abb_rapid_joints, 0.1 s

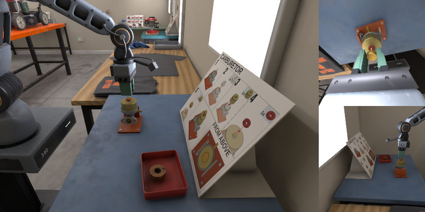R joints -14 11 111 0 57 -162, 452 99 149, 1 0 -100, -5 -100 0, 25. Torso joints 460. Camera 591 -518 427, -3 87 -48, 100 4 0
MoveAbsJ [-14.4,11.4,110.5,-0.4,57.4,-162.4], vmax, fine, tool0;
g_MoveTo 25.0;
Set_torso [460.5];

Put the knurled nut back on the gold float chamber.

MoveAbsJ [-14.4,11.8,110.5,-0.4,57.0,-162.4], vmax, fine, tool0;
g_MoveTo 0.1;
